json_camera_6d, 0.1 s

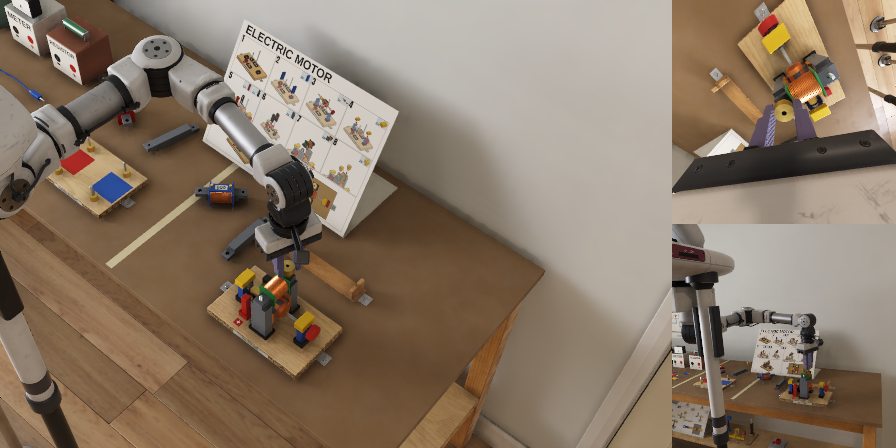R -89 78 1645, -5 64 77, -86 36 -35, 26. Base. Camera 2277, 5 -63 -77
{"arm": {"position": [-0.089, 0.078, 1.645], "rotation": [0.501, 0.684, -0.530, -0.864, 0.358, -0.355], "gripper": 0.026}, "base": [0.000, 0.000, 0.000]}

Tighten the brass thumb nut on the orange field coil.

{"arm": {"position": [-0.090, 0.076, 1.648], "rotation": [0.010, 0.782, -0.623, -0.999, -0.023, -0.045], "gripper": 0.000}, "base": [0.000, 0.000, 0.000]}
